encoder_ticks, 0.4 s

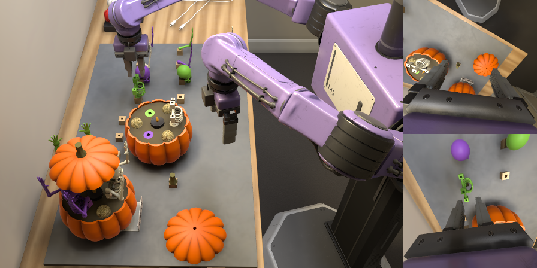R joints 100 55 74 71 -49 -102 -28, 585 -407 159, -1 1 -100, -97 26 1, 27. L joints 128 14 72 96 97 96 -136, 424 -24 292, 0 0 -100, 0 100 0, 94. Torso joints 775. Base. Camera 638 666 1100, -15 -63 -76, -97 25 -2
3190,2673,2885,2861,1487,882,1729,27,3503,2204,2865,3138,3152,3142,499,94,775,0,0,2048

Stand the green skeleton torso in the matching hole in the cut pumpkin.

3164,2665,2884,2812,1467,913,1680,27,3502,2203,2865,3137,3152,3143,498,94,775,0,0,2048
